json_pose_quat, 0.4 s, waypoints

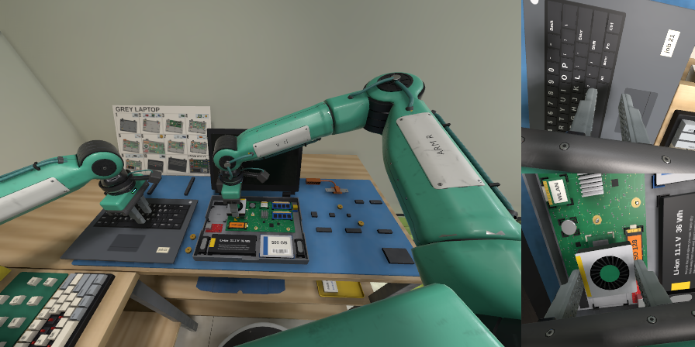R 509 -22 880, 0 -1 -100, -98 22 0, 59. L 521 257 896, -1 -1 -100, -97 26 0, 26. Base. Camera 137 -18 1340, 73 -17 -66, -23 -97 0
{"right": {"position": [0.509, -0.022, 0.880], "rotation": [0.002, 0.624, -0.781, 0.002], "gripper": 0.059}, "left": {"position": [0.521, 0.257, 0.896], "rotation": [0.006, 0.608, -0.794, 0.003], "gripper": 0.026}, "base": [0.000, 0.000, 0.000]}

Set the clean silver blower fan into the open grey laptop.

{"right": {"position": [0.532, 0.046, 0.862], "rotation": [-0.001, 0.614, -0.789, -0.001], "gripper": 0.049}}
